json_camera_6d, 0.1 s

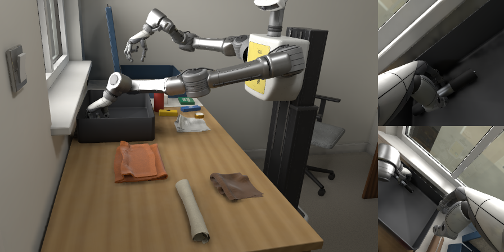R -271 -348 1604, -5 93 36, -94 8 -33, 39, tips 14 23 134, 26 78 135, 7 78 135, -11 43 71. L -411 3 1397, -1 93 37, 98 -6 18, 25, tips 15 -28 134, 26 -69 135, 6 -69 136, -11 -47 60. Base. Camera 551, 5 -93 -36
{"right": {"position": [-0.271, -0.348, 1.604], "rotation": [0.332, 0.359, -0.872, -0.942, 0.080, -0.326], "gripper": 0.039, "thumb": [0.014, 0.023, 0.134], "index": [0.026, 0.078, 0.135], "middle": [0.007, 0.078, 0.135], "ring": [-0.011, 0.043, 0.071]}, "left": {"position": [-0.411, 0.003, 1.397], "rotation": [-0.191, -0.362, 0.912, 0.981, -0.057, 0.183], "gripper": 0.025, "thumb": [0.015, -0.028, 0.134], "index": [0.026, -0.069, 0.135], "middle": [0.006, -0.069, 0.136], "ring": [-0.011, -0.047, 0.060]}, "base": [0.000, 0.000, 0.000]}

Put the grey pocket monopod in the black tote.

{"right": {"position": [-0.271, -0.348, 1.604], "rotation": [0.332, 0.360, -0.872, -0.942, 0.080, -0.326], "gripper": 0.039, "thumb": [0.014, 0.023, 0.134], "index": [0.026, 0.078, 0.135], "middle": [0.007, 0.078, 0.135], "ring": [-0.011, 0.043, 0.071]}, "left": {"position": [-0.410, 0.003, 1.397], "rotation": [-0.191, -0.363, 0.912, 0.982, -0.057, 0.183], "gripper": 0.025, "thumb": [0.015, -0.028, 0.133], "index": [0.026, -0.069, 0.135], "middle": [0.007, -0.070, 0.136], "ring": [-0.011, -0.046, 0.061]}, "base": [0.000, 0.000, 0.000]}
